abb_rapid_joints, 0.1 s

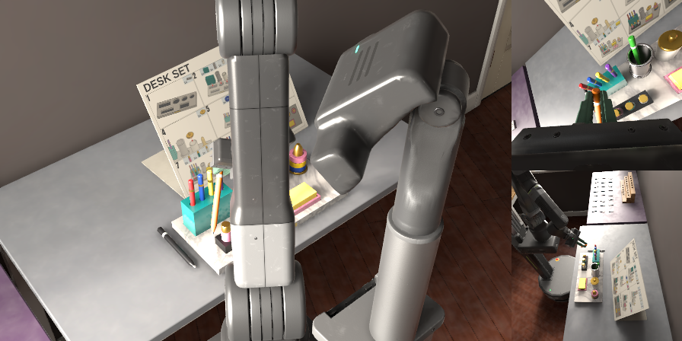R joints 35 23 113 64 27 -60, 426 -185 1019, 63 4 -77, -37 -86 -36, 11. Torso joints 528. Base. Camera -417 381 1926, 59 -45 -67, -62 -78 -2
MoveAbsJ [35.3,22.6,112.7,64.3,26.5,-60.0], vmax, fine, tool0;
g_MoveTo 10.7;
Set_torso [527.7];
Set_base [0.0,0.0,0.0];

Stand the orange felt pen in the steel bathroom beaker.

MoveAbsJ [41.2,22.9,110.3,72.3,33.0,-79.0], vmax, fine, tool0;
g_MoveTo 0.0;
Set_base [0.1,-0.1,0.0];
